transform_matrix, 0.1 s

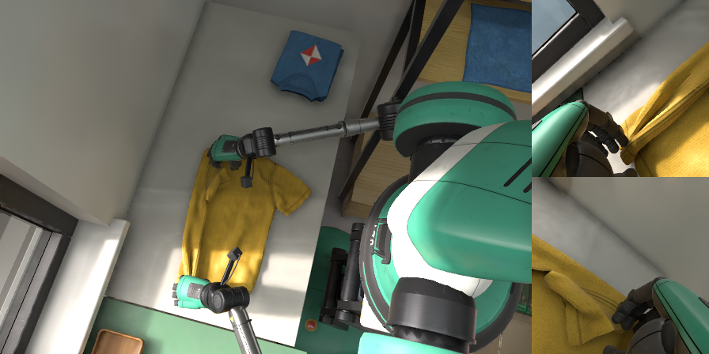R 464 -207 38, 4 0 -100, 100 -1 4, 27, tips 15 26 124, 21 68 126, 4 68 126, -13 68 122, -27 70 109. L 448 139 29, 4 0 -100, -100 -1 -4, 26, tips 15 -26 124, 21 -68 125, 4 -67 125, -13 -68 122, -28 -70 109. Base. Camera 247 195 1199, 8 -32 -94, -97 -24 0
right matrix: 0.009 0.999 0.037 0.464 1.000 -0.009 -0.004 -0.207 -0.003 0.037 -0.999 0.038; gripper: 0.027; thumb: 0.015 0.026 0.124; index: 0.021 0.068 0.126; middle: 0.004 0.068 0.126; ring: -0.013 0.068 0.122; little: -0.027 0.070 0.109
left matrix: 0.005 -0.999 0.045 0.448 -1.000 -0.005 0.004 0.139 -0.004 -0.045 -0.999 0.029; gripper: 0.026; thumb: 0.015 -0.026 0.124; index: 0.021 -0.068 0.125; middle: 0.004 -0.067 0.125; ring: -0.013 -0.068 0.122; little: -0.028 -0.070 0.109
base: 0.000 0.000 0.000

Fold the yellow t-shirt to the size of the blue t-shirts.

right matrix: 0.009 1.000 -0.027 0.451 1.000 -0.009 0.000 -0.206 -0.001 -0.027 -1.000 0.047; gripper: 0.026; thumb: 0.015 0.026 0.125; middle: 0.004 0.068 0.125; ring: -0.013 0.067 0.122; little: -0.028 0.069 0.109
left matrix: 0.000 -1.000 0.005 0.437 -1.000 0.000 0.003 0.140 -0.003 -0.005 -1.000 0.038; gripper: 0.027; index: 0.021 -0.067 0.125; middle: 0.004 -0.068 0.125; little: -0.028 -0.070 0.110
